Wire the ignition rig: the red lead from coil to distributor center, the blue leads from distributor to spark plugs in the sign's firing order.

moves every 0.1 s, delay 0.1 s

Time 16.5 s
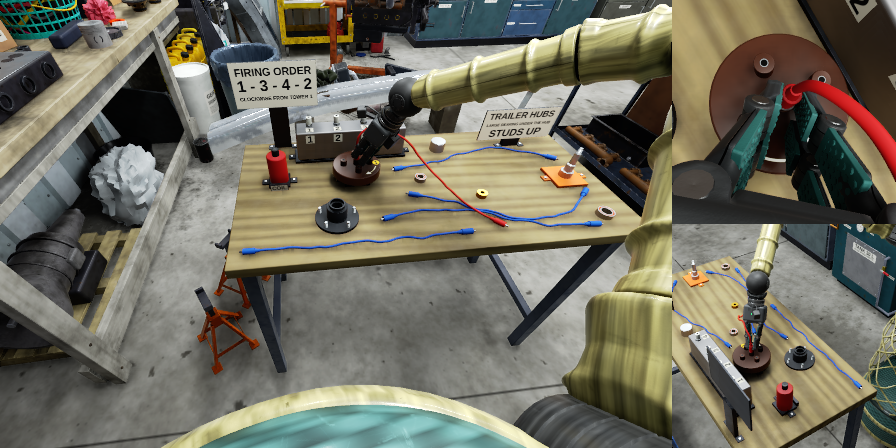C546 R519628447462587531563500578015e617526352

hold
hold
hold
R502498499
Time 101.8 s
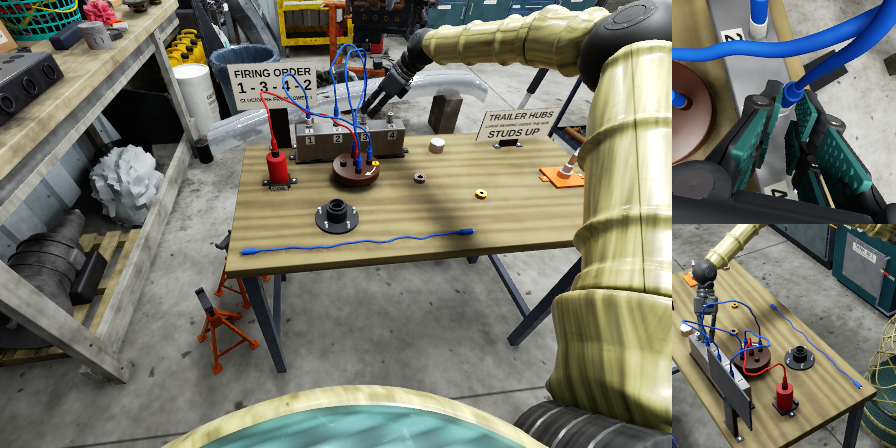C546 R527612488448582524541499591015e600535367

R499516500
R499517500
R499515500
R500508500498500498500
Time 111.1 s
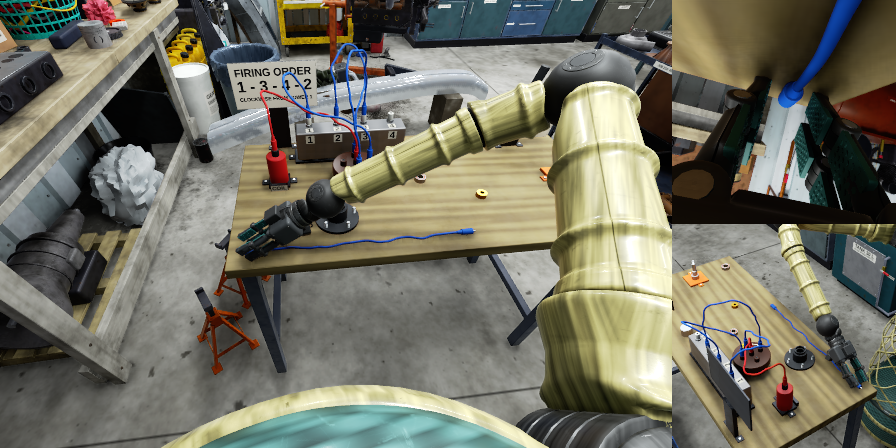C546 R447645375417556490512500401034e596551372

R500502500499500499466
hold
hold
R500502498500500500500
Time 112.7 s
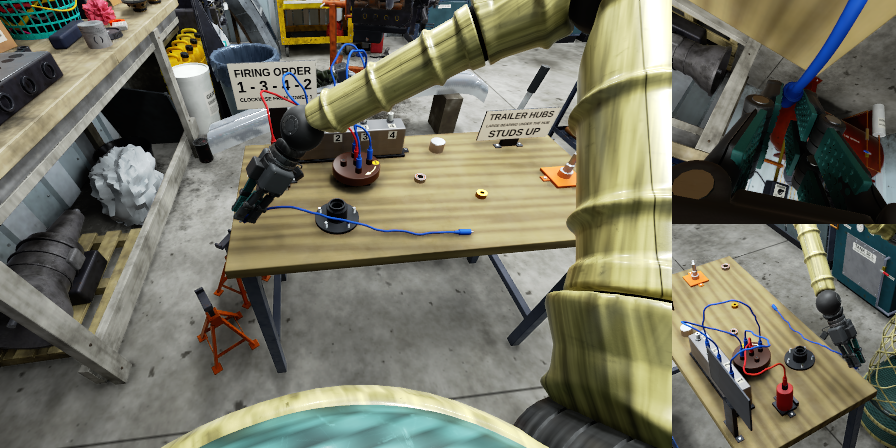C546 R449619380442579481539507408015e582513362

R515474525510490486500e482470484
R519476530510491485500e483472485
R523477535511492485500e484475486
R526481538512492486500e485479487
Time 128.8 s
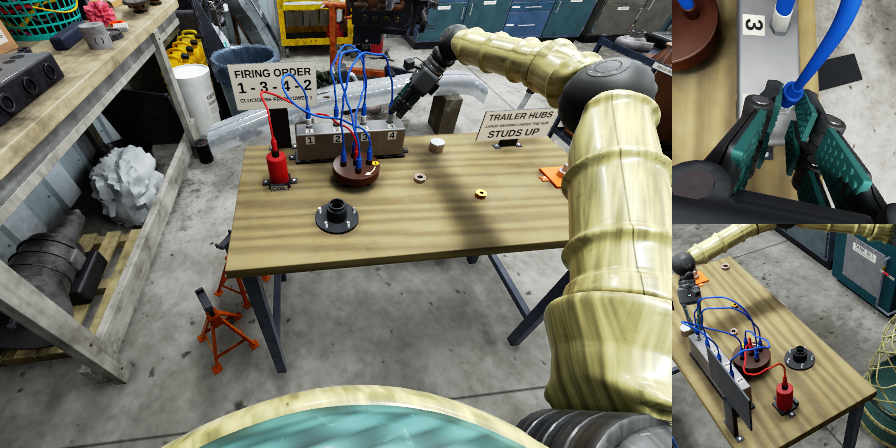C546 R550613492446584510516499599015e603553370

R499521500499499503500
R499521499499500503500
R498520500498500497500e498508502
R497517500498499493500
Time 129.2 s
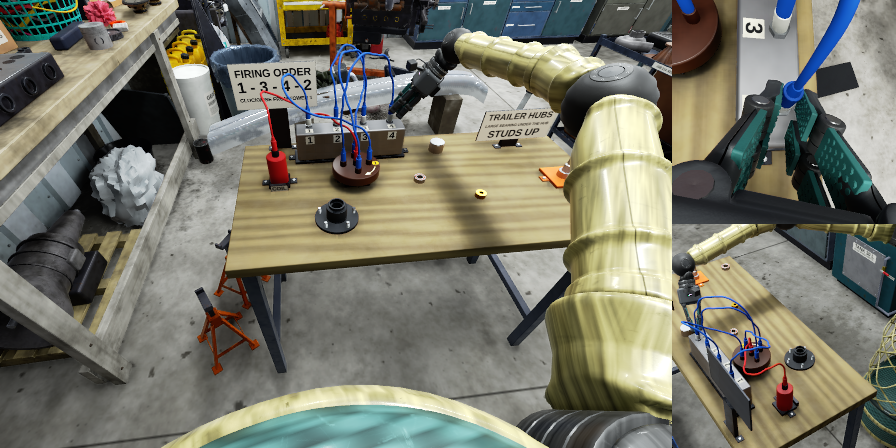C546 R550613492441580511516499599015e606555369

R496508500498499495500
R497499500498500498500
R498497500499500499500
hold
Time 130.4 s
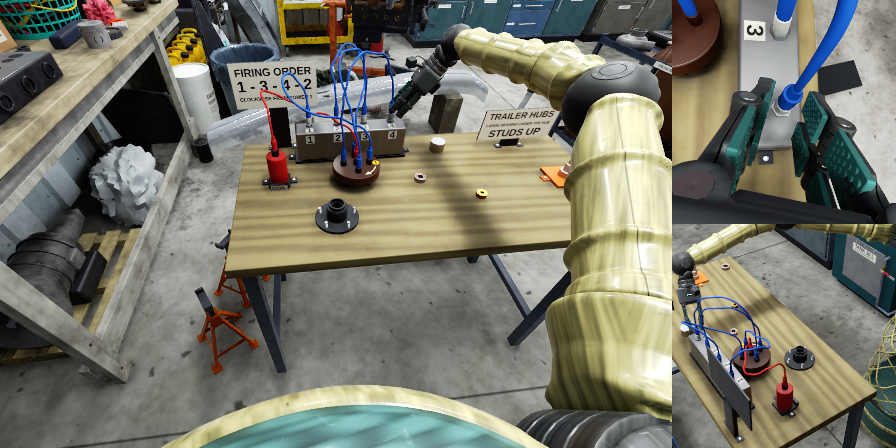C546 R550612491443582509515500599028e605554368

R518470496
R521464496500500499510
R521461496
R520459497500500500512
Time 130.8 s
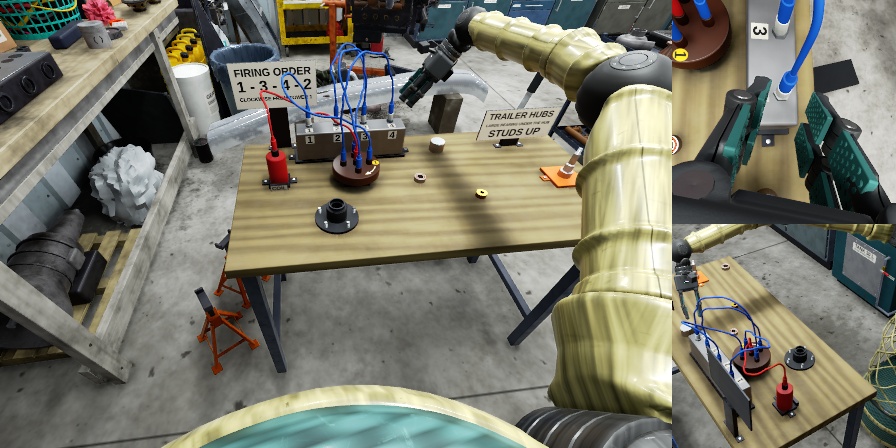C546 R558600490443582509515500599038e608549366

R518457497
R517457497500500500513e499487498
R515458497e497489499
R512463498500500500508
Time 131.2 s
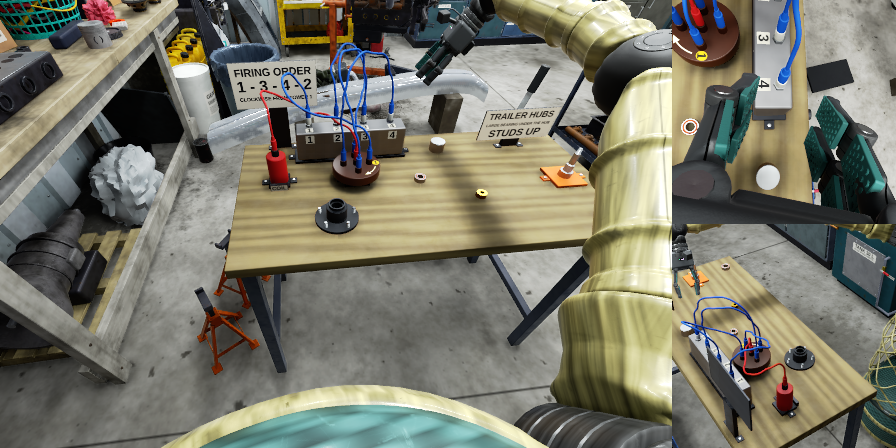C546 R566582489443582509515500599059e609542364

R509471498
R505482498
hold
hold
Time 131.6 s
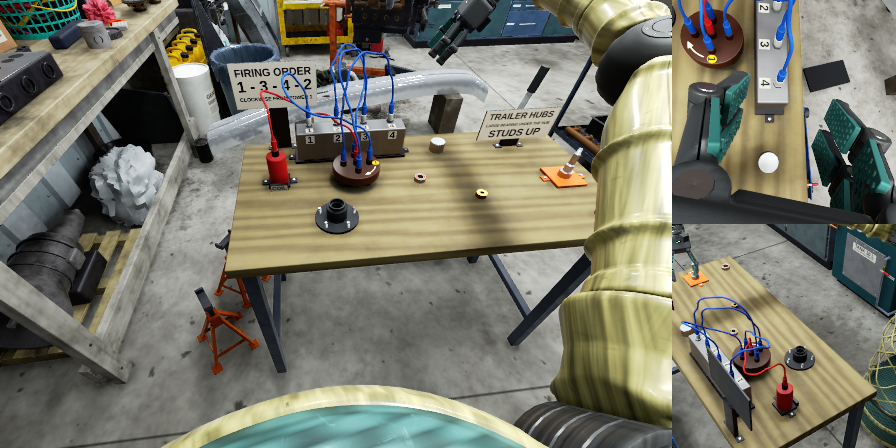C546 R571570488443582509515500599067e607538364

R499500500
hold
hold
hold
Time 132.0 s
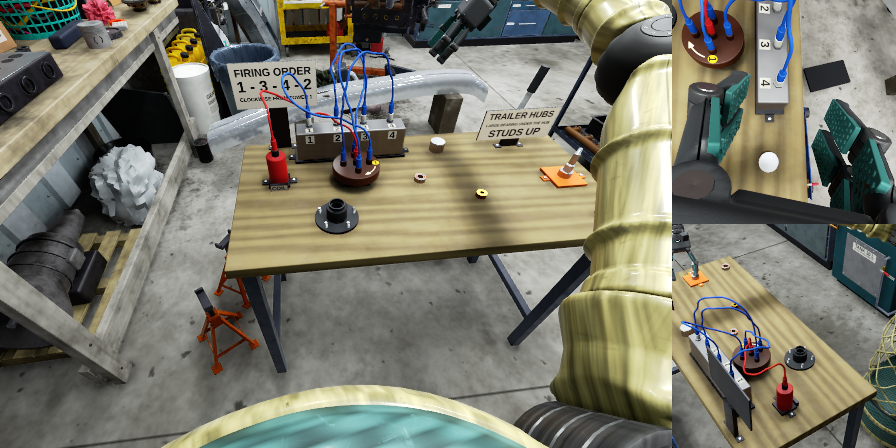C546 R571570488443582509515500599067e607538364

hold
hold
hold
hold
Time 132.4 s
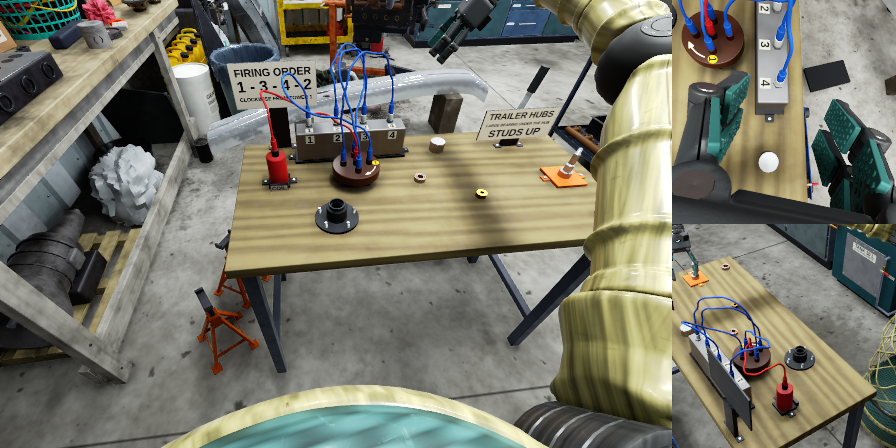C546 R571570488443582509515500599067e607538364

hold
hold
hold
hold
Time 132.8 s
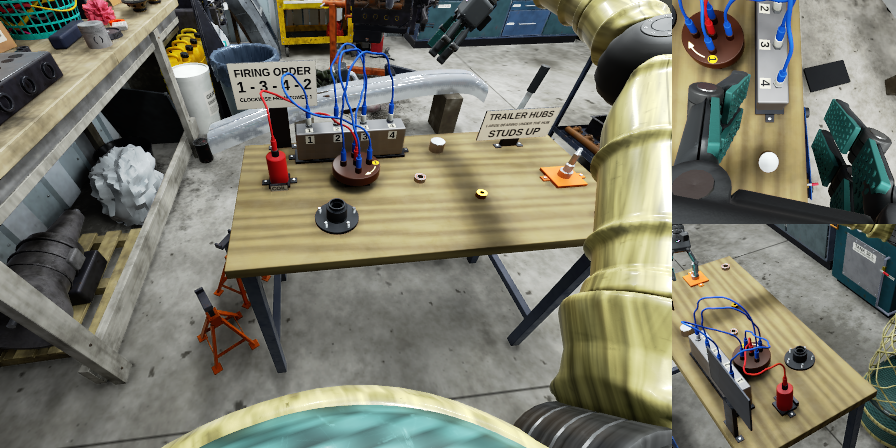C546 R571570488443582509515500599067e607538364

done
